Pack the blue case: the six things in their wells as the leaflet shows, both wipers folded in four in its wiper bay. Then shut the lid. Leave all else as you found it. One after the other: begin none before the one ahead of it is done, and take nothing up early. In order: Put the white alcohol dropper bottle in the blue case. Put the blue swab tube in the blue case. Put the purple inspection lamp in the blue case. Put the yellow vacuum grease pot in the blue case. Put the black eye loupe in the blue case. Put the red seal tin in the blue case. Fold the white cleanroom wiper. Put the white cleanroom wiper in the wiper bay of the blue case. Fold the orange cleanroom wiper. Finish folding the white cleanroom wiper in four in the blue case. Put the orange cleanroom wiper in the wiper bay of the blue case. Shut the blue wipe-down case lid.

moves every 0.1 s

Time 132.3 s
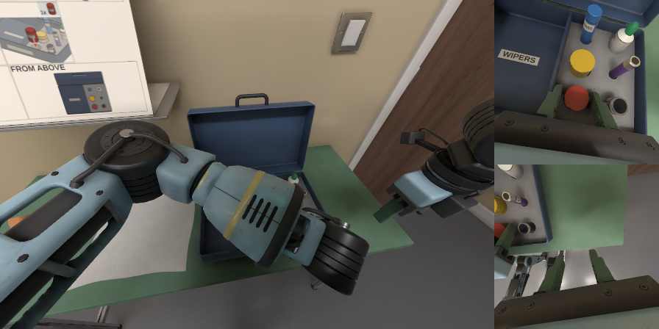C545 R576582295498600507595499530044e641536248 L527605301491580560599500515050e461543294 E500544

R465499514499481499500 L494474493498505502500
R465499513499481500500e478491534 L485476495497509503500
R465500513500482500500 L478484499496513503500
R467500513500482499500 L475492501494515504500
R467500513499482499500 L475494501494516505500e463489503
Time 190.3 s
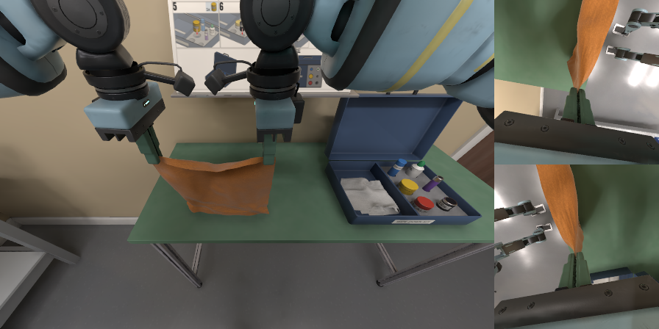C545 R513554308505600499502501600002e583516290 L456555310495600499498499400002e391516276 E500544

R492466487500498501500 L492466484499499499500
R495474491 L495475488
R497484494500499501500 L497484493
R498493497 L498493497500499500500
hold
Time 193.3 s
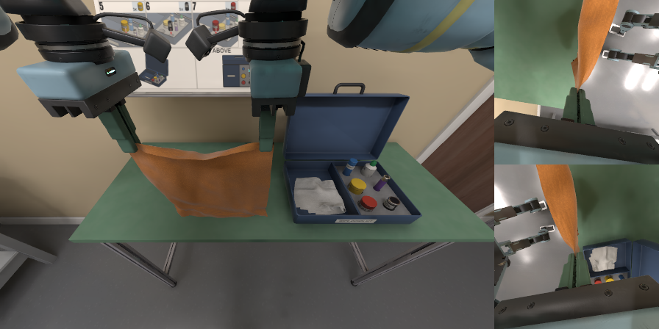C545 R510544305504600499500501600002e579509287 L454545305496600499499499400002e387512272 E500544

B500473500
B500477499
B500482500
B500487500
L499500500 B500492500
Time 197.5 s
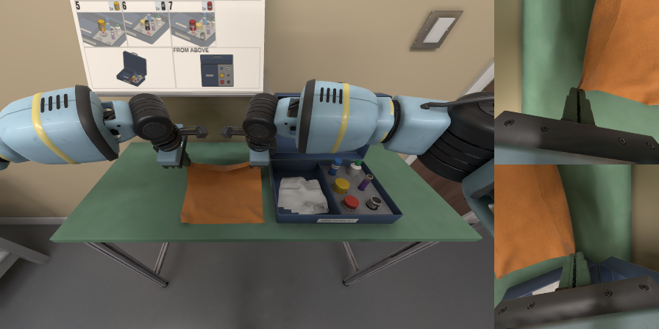C545 R510593346500593537500463593002e580534295 L454594347500593537499537407002e391536281 E500544

hold
hold
hold
hold
R502501487499500500500 L501501486e495497496
R503502473 L502502471499499500500e490495492
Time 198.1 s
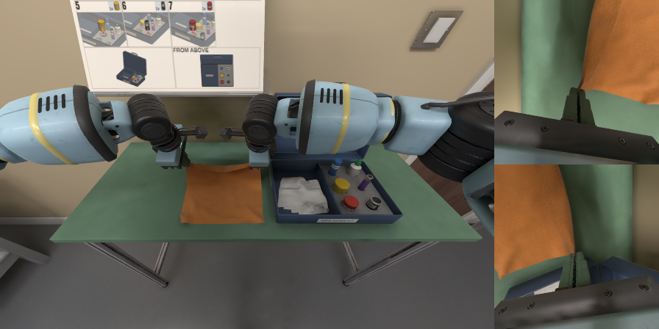C545 R510593344500593537500463593002e581533294 L454594344500593537499537407002e389536280 E500544

R503502464499499500500 L503503461498498500500
R503505459498499500500e512496497 L503506456
R503511459499499500500e510498498 L503512456500499501500
R502517461501499500500 L501518459502499501500
R502522465503500500500 L501522465503500500500
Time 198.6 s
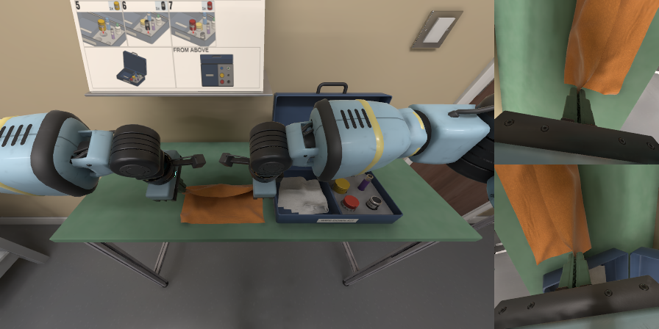C545 R512598323499593537499463593002e587533293 L455599322499593538501538407002e383537276 E500544

R501523470504500500500 L501523471503500500500
R500523477503500500500 L500523477503500500500e496510497
R500523482503500500500 L500523482503500500500
R500520487 L500520487502500500500
R500517490502500500500 L500517490502500500500
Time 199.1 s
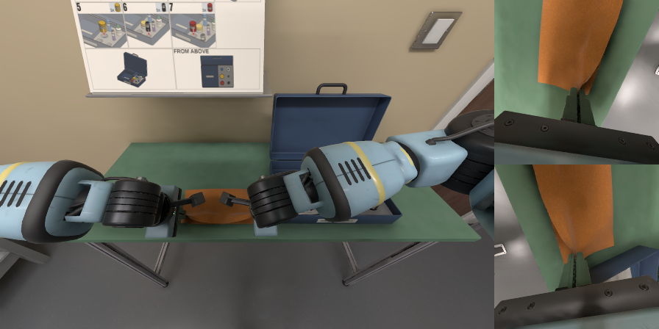C545 R512611311499590543499457590002e586540294 L455611310499590543501543410002e381544274 E500544

R500509495 L500509495
hold
hold
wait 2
R501499501
hold
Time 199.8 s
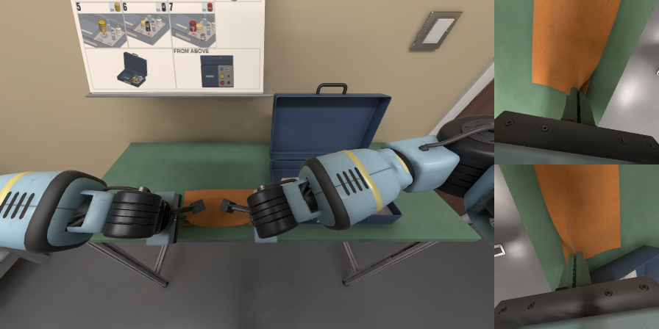C545 R512613310499590544499456590002e586541294 L455614309499590544501544410002e381546274 E500544

hold
hold
R500500500500500500512 L500500500500500500512
hold
hold
hold
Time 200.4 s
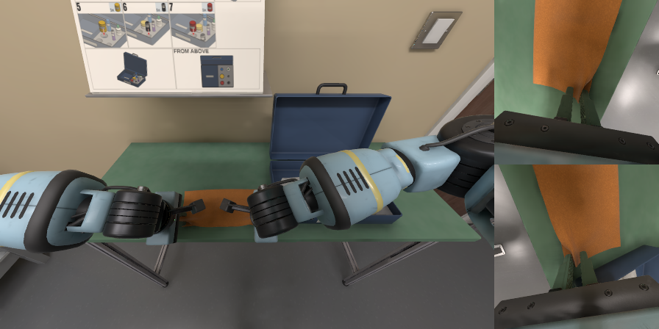C545 R512613310499590544499456590014e586541294 L455613309499590544501544410014e381546274 E500544

R500496496497500499500 L500497495496500500500
R500490488491500499500 L500489487489500500500
R502482487487500500516 L505485490486501497516
R506477493485500500500 L513488504486502492500
R512475505486500500500 L519493519488502488500
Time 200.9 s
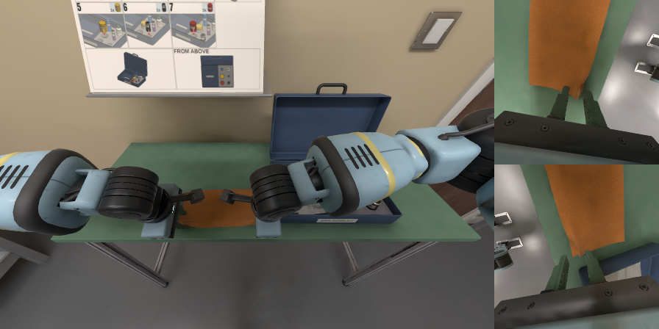C545 R513606306500596528499472596030e589538293 L458609307505596527502527404030e381542274 E500544

R519474517487501500500 L524497530491502485500e508503507
R527478523487501500500 L527499534492502484500e509506509
R533485526488501500500 L526499536492502483500e511510510
R531498523490501500500 L526499536492502483500e516513513
R523511516492500499500 L526499535493502484500
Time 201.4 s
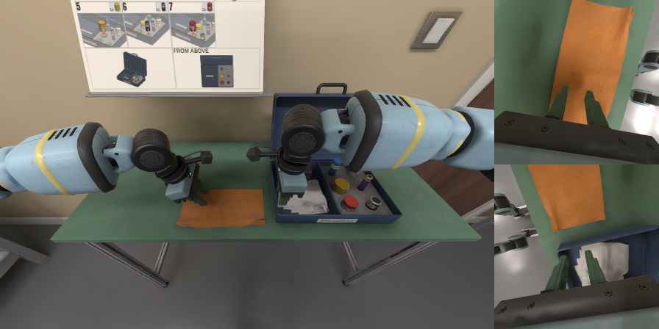C545 R526596316500600506500494600030e600535289 L470608322531594511503510401030e387546279 E500544

R514519509495500499500 L522499531494502486500
R506520504e501507500 L516499523495501489500
R501515501 L510499514497501493500
R500507500 L504499506
hold
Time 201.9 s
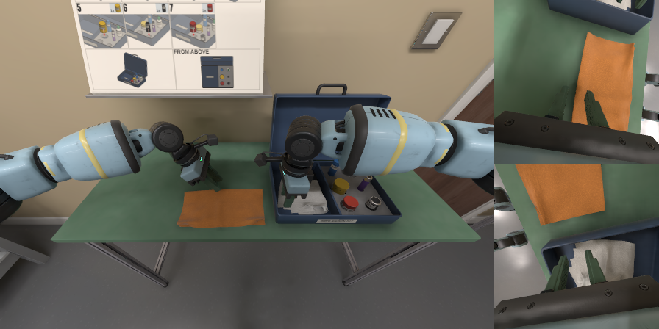C545 R532605319500600500500500600030e601539289 L480608335550587500501500400030e394552284 E500544

L500500500
hold
R500505500501500500500
R502516501502500500500
R503522501502501501500
